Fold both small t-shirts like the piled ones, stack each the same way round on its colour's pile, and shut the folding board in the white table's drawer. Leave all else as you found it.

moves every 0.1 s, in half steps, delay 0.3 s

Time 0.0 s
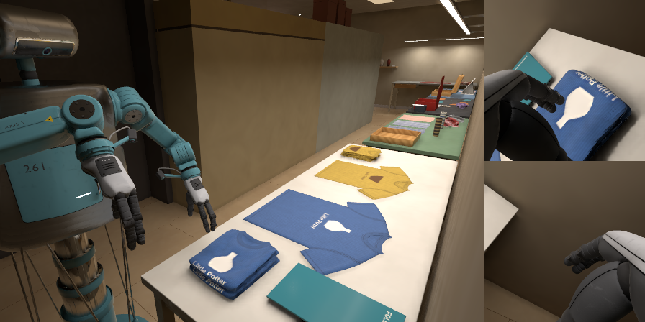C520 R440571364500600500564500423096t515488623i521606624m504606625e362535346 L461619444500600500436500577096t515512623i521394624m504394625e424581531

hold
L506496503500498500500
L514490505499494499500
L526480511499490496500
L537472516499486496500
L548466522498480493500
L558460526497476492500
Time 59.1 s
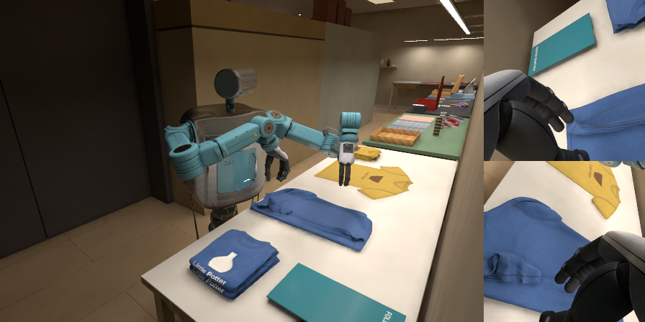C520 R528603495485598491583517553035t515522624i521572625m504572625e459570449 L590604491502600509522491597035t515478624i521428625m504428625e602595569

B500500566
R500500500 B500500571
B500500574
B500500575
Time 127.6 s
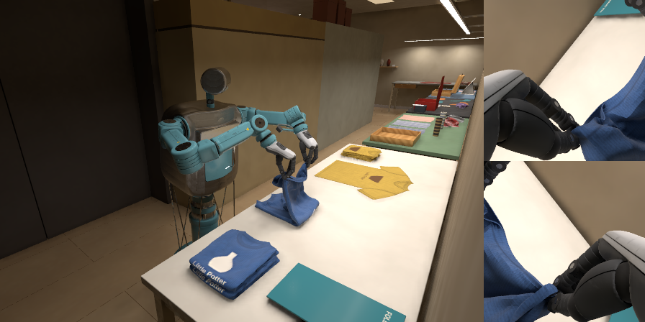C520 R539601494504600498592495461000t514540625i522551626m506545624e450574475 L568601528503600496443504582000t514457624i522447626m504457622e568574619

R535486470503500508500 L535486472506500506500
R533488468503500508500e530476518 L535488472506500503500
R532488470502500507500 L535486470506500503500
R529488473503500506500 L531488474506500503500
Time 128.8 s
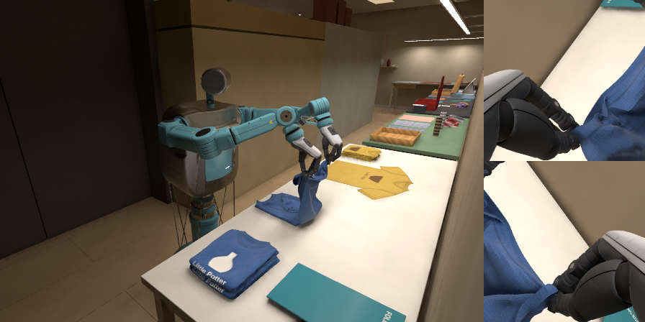C520 R553595481492600503591509461000t514540625i522551626m506545624e466566484 L583594515495600507443491582000t514457624i522447626m504457622e561566600

hold
hold
hold
R499500501 B501500500
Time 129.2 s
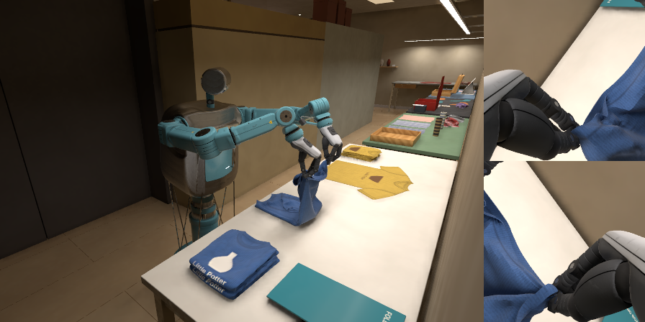C520 R553595480492600503591509460000t514540625i522551626m506545624e465566484 L583595515495600507443492582000t514457624i522447626m504457622e561566600

R497500503 L497500503 B503500500
R496500504 L494500506 B504500500
R492500506 L492500506 B505500500
R489500509 L490500507 B506500500
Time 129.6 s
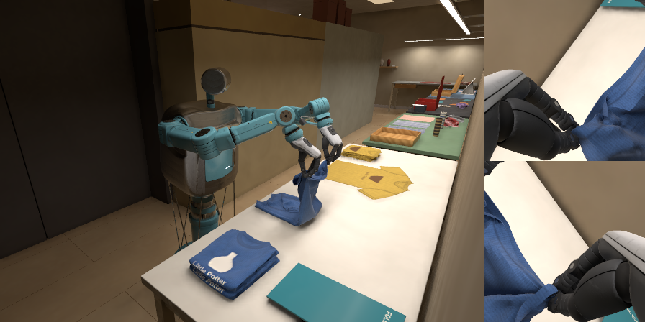C520 R553595480492600503591509461000t514540625i522551626m506545624e466566484 L584594515495600507443492582000t514457624i522447626m504457622e561566600

R487500510 L487500510 B508500500
R486500512 L486500512 B509500500
R485500513 L485500513 B510500500
R483500514 L482500513 B511500500
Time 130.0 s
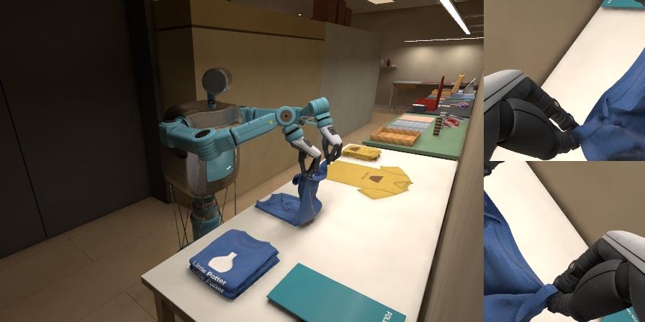C520 R553595480492600503591509460000t514540625i522551626m506545624e466566480 L584595515495600507443492582000t514457624i522447626m504457622e564567601

R480500514 L480500514 B511500500
R479500516 L479502516501500501500e507498518 B512500500
R476498519 L478500520 B514500500
R476500519 L478500520 B515500500
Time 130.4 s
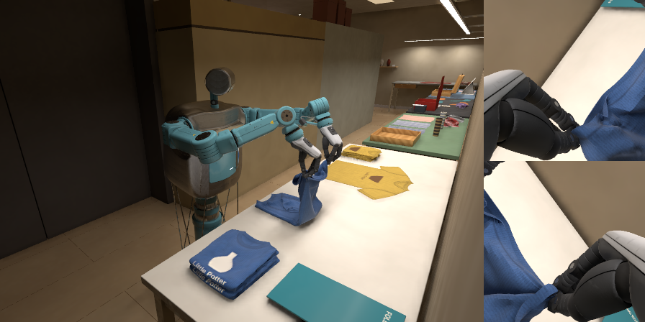C520 R553595480492600503591508460000t514540625i522551626m506545624e467567475 L584595515495600507443492582000t514457624i522447626m504457622e570568601

R476502519501500501500 L476500519 B515500500
R475500520 L473500519 B515500500
R474498522 L474500522 B515500499
R474500522e486496492 L474500522 B516500499
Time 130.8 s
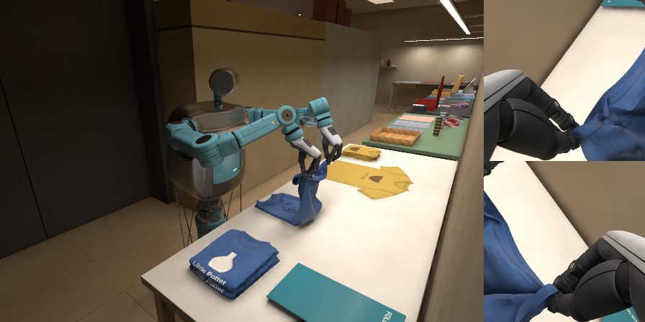C520 R553595480492600503591509460000t514540625i522551626m506545624e468568469 L584595515495600507443491582000t514457624i522447626m504457622e576568601

R475500520e481496490 L474500522 B517500500
R474500522 L474500522 B517500500
R474500522 L474500522 B516500500
R474500522 L474500522 B516500500
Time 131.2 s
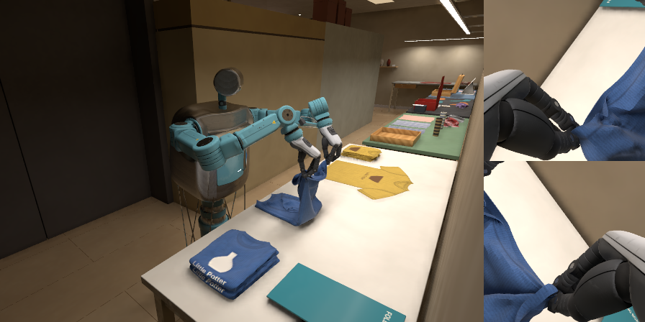C520 R553594480492600503591509460000t514540625i522551626m506545624e470568462 L583595515495600507443491582000t514457624i522447626m504457622e583569600

R474500522 L474500522 B516500500
R475500520 L475500520 B515500500
R475500520 L475500520 B515500500
R475500520 L475498520 B514500500
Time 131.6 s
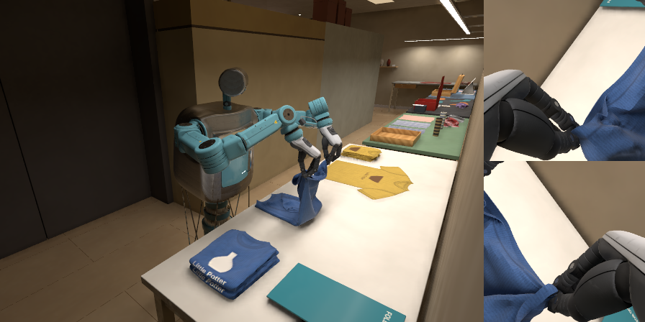C520 R553595480492600503591509460000t514540625i522551626m506545624e473569456 L583595515495600507443491582000t514457624i522447626m504457622e590569599

R478500517 L478500517 B514500500
R479500516 L479500516 B513500500
R482498516 L480500514 B512500500
R482498516 L482500516e502494510 B511500500
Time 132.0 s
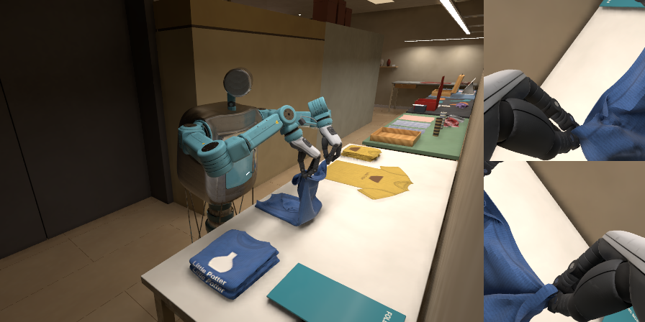C520 R553595481492600503591509460000t514540625i522551626m506545624e476569451 L583595515495600507443491582000t514457624i522447626m504457622e595570597

R483500514 L483500514 B510500500
R485502513 L483500512 B509500500
R487500510 L486500509 B508500500
R489498509 L489500509 B507500500
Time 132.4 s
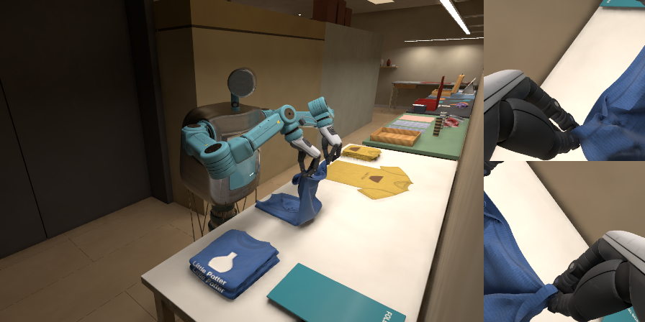C520 R553595481492600503591509460000t514540625i522551626m506545624e478569448 L583595515495600507443491582000t514457624i522447626m504457622e600569595

R492500506 L492500509 B505500500
R493500504 L494500506 B504500500
R494500503 L496500504
B501500500
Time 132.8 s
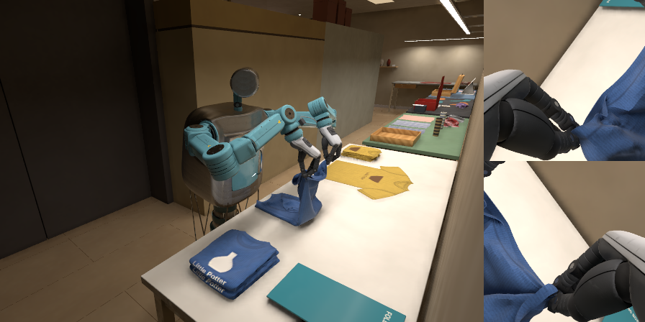C520 R553595481492600504591509460000t514540625i522551626m506545624e480569445 L583595515495600507443491582000t514457624i522447626m504457622e602569594

R499500501
hold
hold
hold
R506502494 L506502497
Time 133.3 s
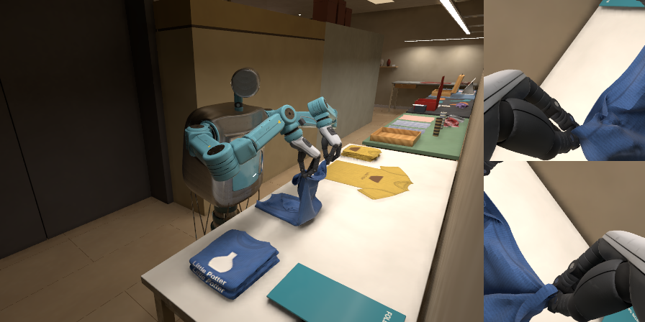C520 R553595481492600504591509460000t514540625i522551626m506545624e480569445 L583595516495600507443491582000t514457624i522447626m504457622e603569594

R513504490 L514504494
R518508484 L524508490
R524510481500500497500 L531508488499500499500
R529510475 L538510484
R533512471497500497500 L543512481497500497500
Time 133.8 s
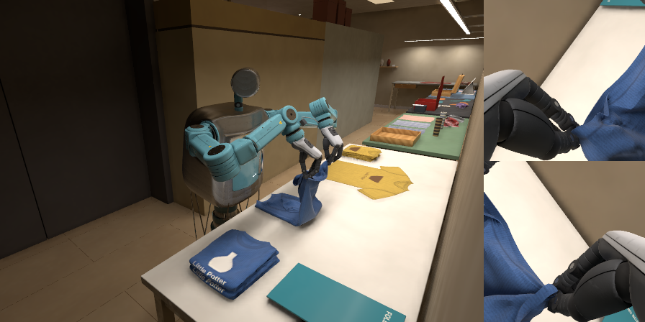C520 R555595479492600504591509460000t514540625i522551626m506545624e481570445 L586596514495600507443491582000t514457624i522447626m504457622e603570594

R536514468 L545514479
R538514470500500497500 L545514479
R536516471500500497500 L543516481497500497500
R535520470499500496500 L543520481
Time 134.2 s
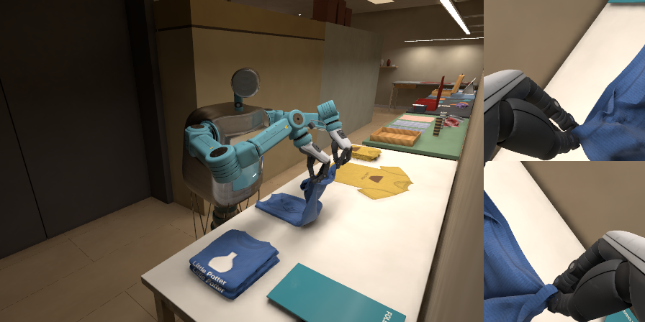C520 R562598473493600503591507460000t514540625i522551626m506545624e483572446 L595598510496600506443493582000t514457624i522447626m504457622e603572594

R533522471 L542522482
R532526473 L539526482497500500500
R531530474499500499500 L538530484
R529532475 L537532485499500499500
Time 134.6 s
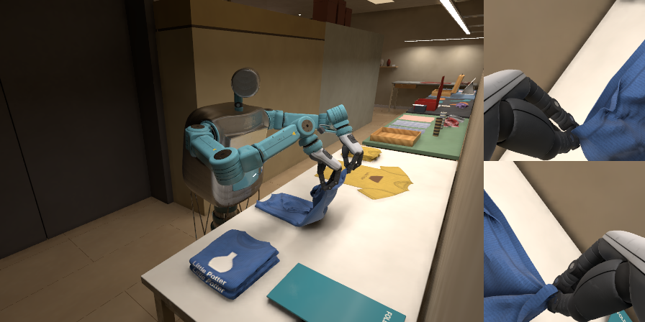C520 R569602466495600502592506460000t514540625i522551626m506545624e485574447 L604602506497600505443494582000t514457624i522447626m504457622e602574593

R528532477 L535534484
R526534475 L535536484499500499500
R526536475500500497500e509510506 L535534484
R528536477 L534534485499500499500
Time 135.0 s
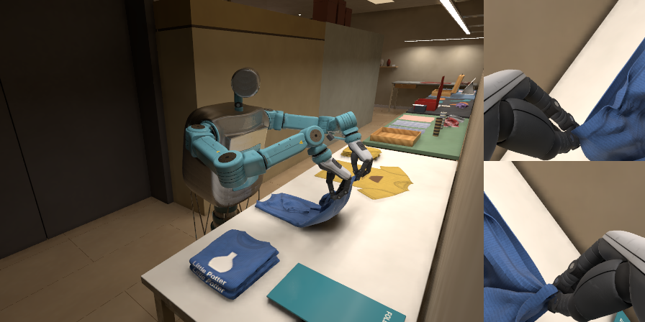C520 R576609461495600502592505460000t514540625i522551626m506545624e488577449 L612609502497600504443495582000t514457624i522447626m504457622e602577592

R528536477 L531536485e497508492
R525538477499500499500 L532538487499500499500
R522540480497500497500 L529540487497500497500
R521540481 L527542487
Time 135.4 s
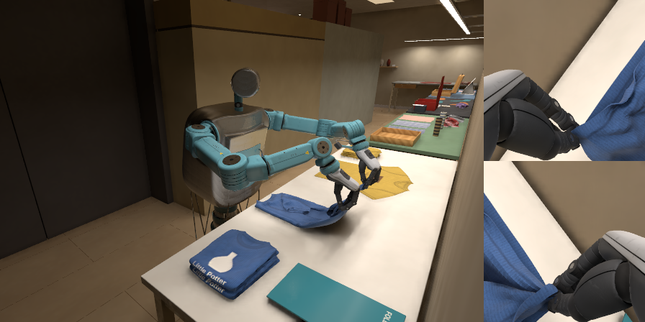C520 R582617456496600502592504460000t514540625i522551626m506545624e490580450 L619617499498600504443496582000t514457624i522447626m504457622e601580589

R522542483499500496500 L525542488497500497500
R522544483 L527542490
R519544483 L524544490496500499500
R518544484497502497500 L522544488
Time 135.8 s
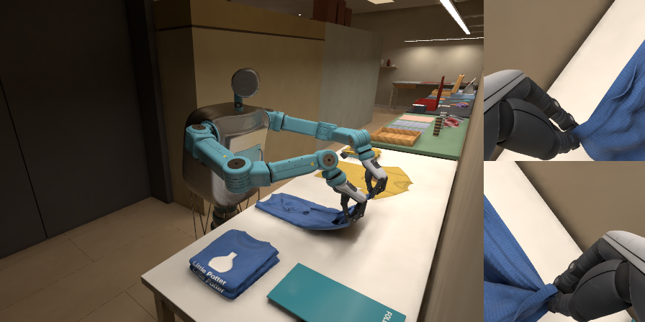C520 R587627451498600501592502461000t514540625i522551626m506545624e493584453 L626627496499600502443498582000t514457624i522447626m504457622e600584587

R515546487 L521544493
R514548488 L517542494
R513542490 L513538496
R507536493 L510532498
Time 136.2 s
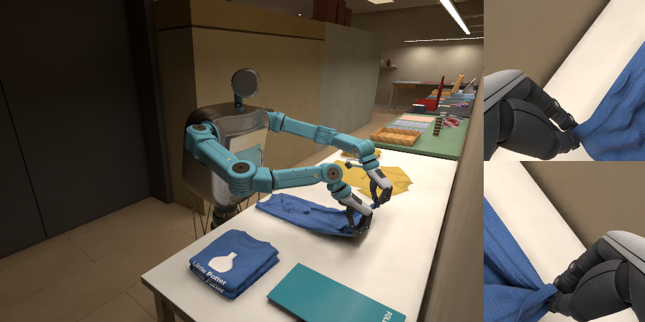C520 R591635448499600500592500460000t514540625i522551626m506545624e496588456 L630635494499600500444499583000t514457624i522447626m504457622e598588584

R504528496 L506524497
R503520497 L504518499
R501510499 L503510500
hold
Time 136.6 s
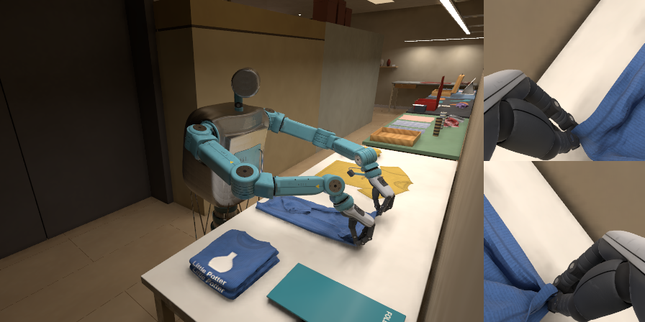C520 R593643446500600500592500460000t514540625i522551626m506545624e498591459 L632642493499600500443500582000t514457624i522447626m504457622e596591582

hold
hold
hold
hold
L499498501
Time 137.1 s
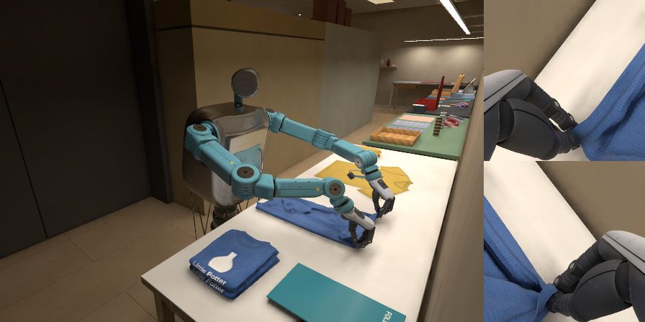C520 R593644446500600500592500460000t514540625i522551626m506545624e498592459 L633643493500600500443500582000t514457624i522447626m504457622e596592582

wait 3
R503502497 L503502500
R504502496 L506502497499500499500
R507502496500500497500 L507502496
R508502494 L507504493499500499500
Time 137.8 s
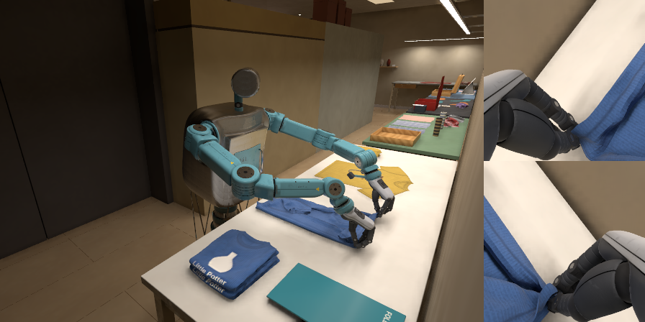C520 R593645446500600500592500460000t514540625i522551626m506545624e498592459 L633643493500600500443500582000t514457624i522447626m504457622e596592582

R510504490499500499500 L510504490499500499500
R511504488 L513504490497500497500
R511504491500500497500 L511504491
R510502493499500496500 L510504493499500499500
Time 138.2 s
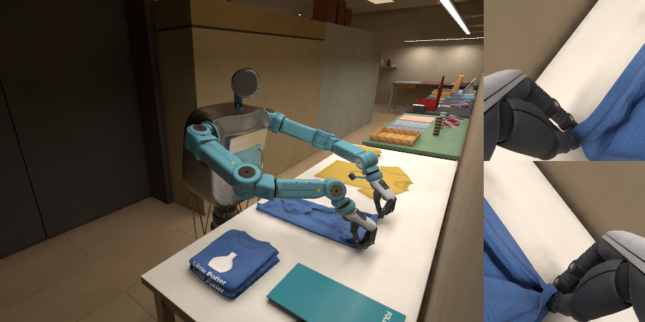C520 R595645445501600499592499460000t514540625i522551626m506545624e500592460 L634644492501600499443501582000t514457624i522447626m504457622e595592580

R507502493 L508504494499500499500
R506502494 L507502496
hold
hold
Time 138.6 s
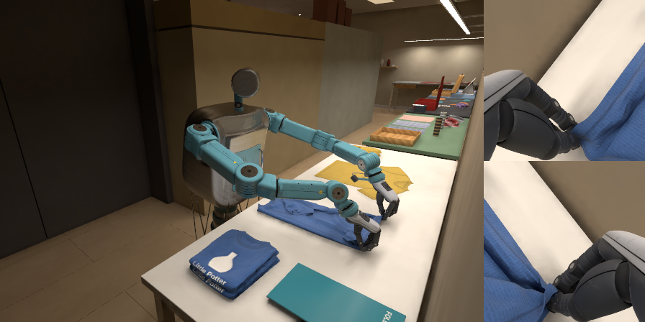C520 R597646443503600499592497460000t514540625i522551626m506545624e501592462 L636645490502600498443503582000t514457624i522447626m504457622e594592578

hold
hold
hold
R499502499
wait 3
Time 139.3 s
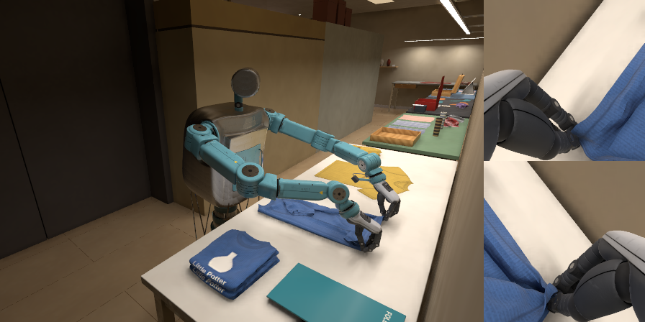C520 R597646443503600499592497460000t514540625i522551626m506545624e502592462 L637645490502600497443503582000t514457624i522447626m504457622e594592577

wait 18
Lt505471485i496525488m501503498
Lt503486493i498510495m501495500
Lt501508500i499494499m500484503
Lt501519501i499486499m499477503
Lt502521502i499482500m499482503
Lt501513501i500489500m501488501
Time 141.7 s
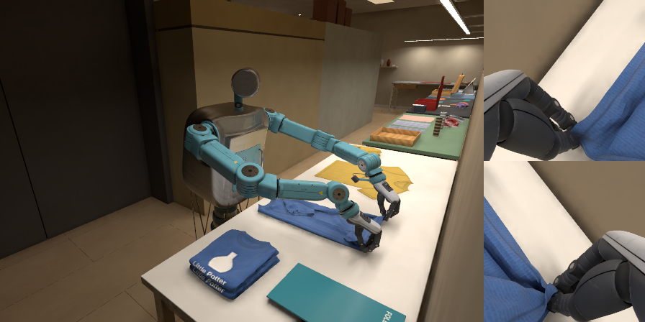C520 R597646443503600499592497460000t514540625i522551626m506545624e502592462 L637645490502600497443503582000t514457623i522445626m504452622e594592577

Lt500504500m501495500
hold
Lt500499500i500501500
hold
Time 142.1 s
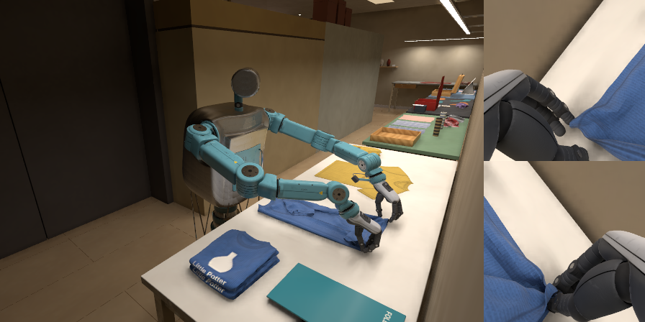C520 R597646443503600499591497460000t514540625i522551626m506545624e502592462 L637645490502600497443503582029t515476625i521431626m504432625e594592577

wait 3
R500500500504500499500 L504494501501504499500
R499500499507498496500 L509486503501506496500
R499500499510498496500 L509478503504510493500
R499500499513500496500 L507474504506516491500
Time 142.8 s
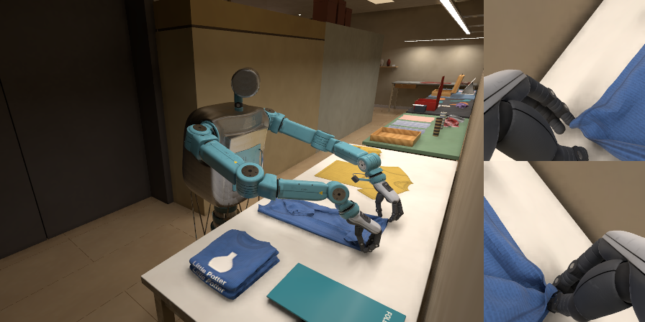C520 R597646443503600500592497460000t514540625i522551626m506545624e502592462 L637645490503600498444503583028t515475625i521432626m504431625e594592577

R499500499510500496500 L504478504506524491500
R500500497507498496500 L499482504505530489500
R500500497506498497500 L494484503505534489500e506486508
R499500499507498498500 L493484502505534489500
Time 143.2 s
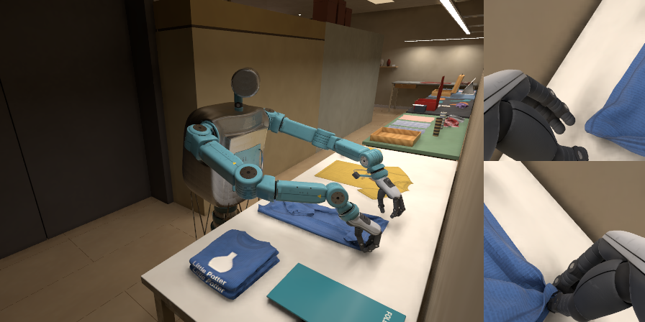C520 R597646443507599507592496460000t514540625i522551626m506545624e500593461 L639640491508600500455504589028t515475625i521432626m504431625e595589578

R500500500504496499500 L492486503505534489500
R500502500504496499500 L490486502505534489500
R500502500506498497500 L492488503505534489500
R500500500506498497500 L490490504505532489500
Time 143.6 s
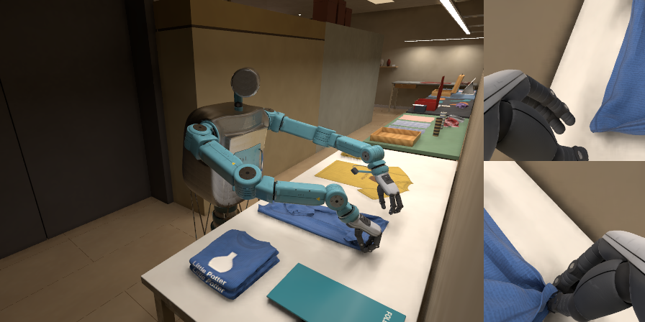C520 R597646443509599512593496462000t514540625i522551626m506545624e500593462 L638636491517598501479503598028t515475625i521432626m504431625e596587580

R500500497504498499500 L489494503503532489500
R501500499504498499500 L489496503500534489500
R500500500506498497500 L489500506497534489500
R500500500507498498500 L489500506497534489500
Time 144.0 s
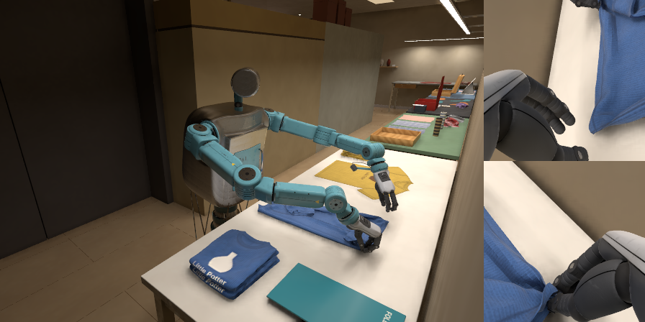C520 R597646443510598515593496464000t514540625i522551626m506545624e500594462 L636634492526596499504500600028t515475625i521432626m504431625e597587581

R499500499507498498500 L487502504497534489500
R500500500504498499500 L489504503497532489500
R499500499504498499500 L489504503497530489500
R501500499504498499500 L492502503498526490500
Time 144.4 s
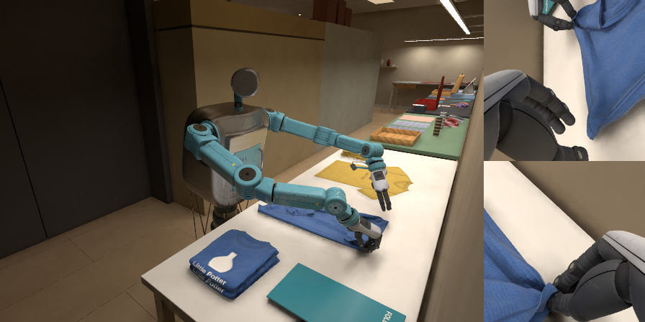C520 R597646443511597520594497465000t514540625i522550626m506545624e501594462 L634634492533594489529501596028t515475625i521432626m504431625e598589585

L494502503498518493500
R500500500501498499500 L496502501499512496500
L497502500499508499500
hold
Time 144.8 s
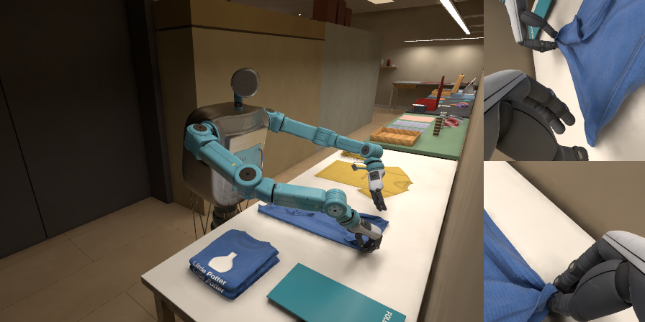C520 R597646443512597523594497466000t514540625i522550626m506545624e501594463 L632634493537591481546500589028t515475625i521432626m504431625e598590586

hold
hold
hold
L500504500
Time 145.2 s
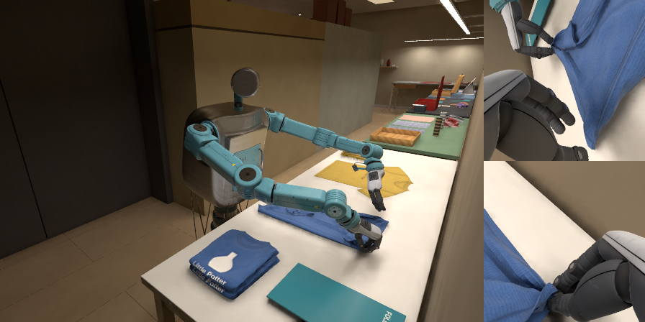C520 R597646443512597523594496467000t514540625i522550626m506545624e501594463 L632635493537591479549500587028t515475625i521432626m504431625e598591586

L500508497
L500514497500502500500
L500518494500504500500
L500522494500504500500
L500526494500504500500
L501528496
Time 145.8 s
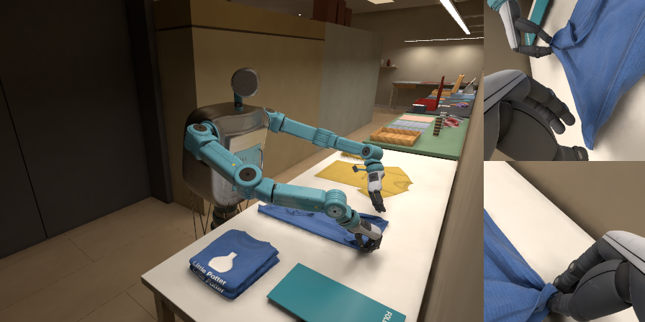C520 R597646442512597523594496467000t514540625i522550626m506545624e501594463 L632637492537591478550500586028t515475625i521432626m504431625e597592585

L500528497
L501524499
L500520500
L500514500
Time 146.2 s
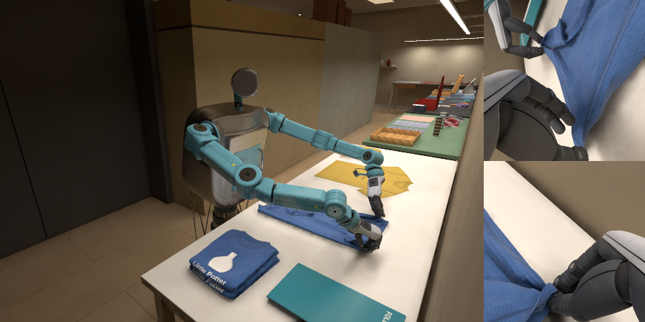C520 R597646442512597523594496467000t514540625i522550626m506545624e501594463 L632643491536591478552500585028t515475625i521432626m504431625e595594583

L500512500e501498499
hold
hold
hold
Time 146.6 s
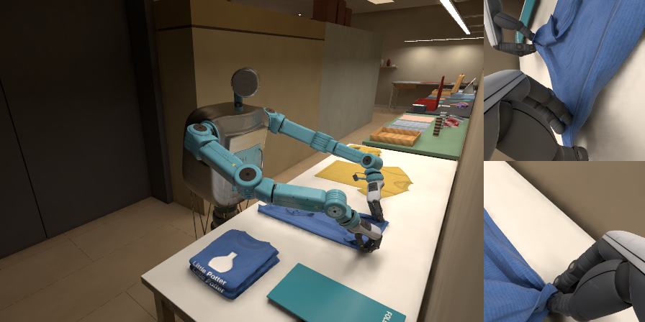C520 R597646443512597523594496467000t514540625i522550626m506545624e501594463 L632646491536591478552500585028t515475625i521432626m504431625e595595582

hold
Lt500494500i500505500m500504500
Li500506500m500505500
Lt500494500i500506500m500505500
Lt500494500i500506500m500505500
Lt500495500i500506500m500505500
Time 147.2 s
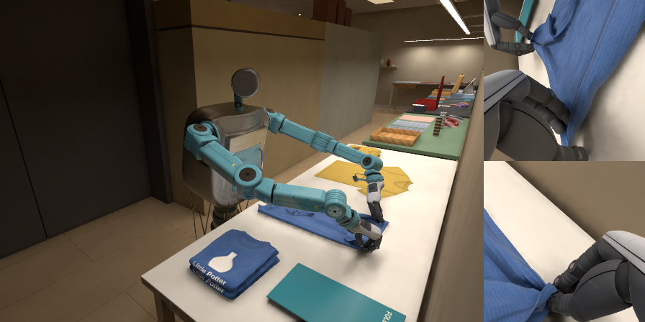C520 R597646442512597523594496467000t514540625i522550626m506545624e501594463 L632647491536591478552500585023t515472625i521434626m504433625e595595582

Lt500495500i500507500m500505500
Lt500494500i500507500m500505500
Lt499494500i500507500m500505500
Lt499494500i500508499m500505500
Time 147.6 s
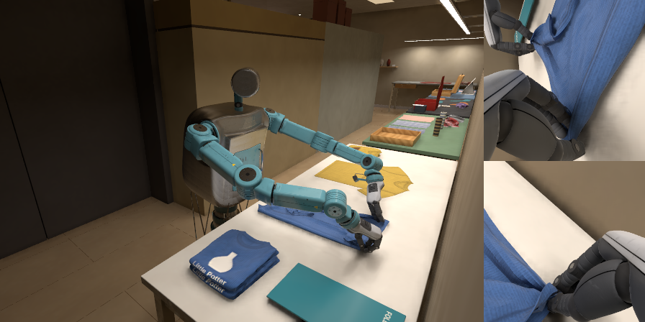C520 R597646442512597523594496467000t514540625i522550626m506545624e501594463 L632647491536591478552500585010t516465625i521441626m504440625e595595582

Lt500493500i500508498m500505500
Lt500493499m500506500
Lt500495499i499504499m500506500
Lt500497498m500507499
